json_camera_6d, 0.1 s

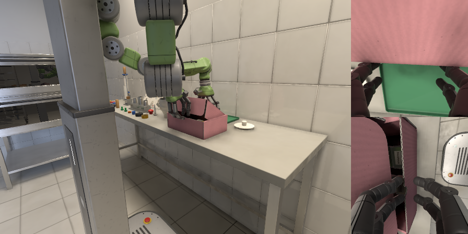R 34 -11 866, 33 82 47, -70 54 -46, 18, tips 18 -20 148, 18 15 146, -18 15 147, -18 -18 148. L 181 -30 1028, 11 97 23, -63 -11 77, 103, tips 19 60 146, 18 -60 147, -18 -60 147, -18 59 147. Base. Camera 315, -4 -97 -26
{"right": {"position": [0.034, -0.011, 0.866], "rotation": [0.634, 0.176, -0.753, -0.701, 0.541, -0.464], "gripper": 0.018, "thumb": [0.018, -0.020, 0.148], "index": [0.018, 0.015, 0.146], "middle": [-0.018, 0.015, 0.147], "ring": [-0.018, -0.018, 0.148]}, "left": {"position": [0.181, -0.030, 1.028], "rotation": [-0.771, 0.228, -0.594, -0.627, -0.107, 0.772], "gripper": 0.103, "thumb": [0.019, 0.060, 0.146], "index": [0.018, -0.060, 0.147], "middle": [-0.018, -0.060, 0.147], "ring": [-0.018, 0.059, 0.147]}, "base": [0.000, 0.000, 0.000]}

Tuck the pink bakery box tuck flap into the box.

{"right": {"position": [0.035, -0.012, 0.865], "rotation": [0.632, 0.176, -0.755, -0.702, 0.543, -0.461], "gripper": 0.015, "thumb": [0.018, -0.016, 0.147], "index": [0.018, 0.015, 0.147], "middle": [-0.018, 0.015, 0.147], "ring": [-0.018, -0.023, 0.148]}, "left": {"position": [0.180, -0.030, 1.027], "rotation": [-0.772, 0.227, -0.594, -0.626, -0.107, 0.772], "gripper": 0.105, "thumb": [0.018, 0.060, 0.146], "index": [0.018, -0.061, 0.147], "middle": [-0.018, -0.061, 0.147], "ring": [-0.018, 0.060, 0.147]}, "base": [0.000, 0.000, 0.000]}
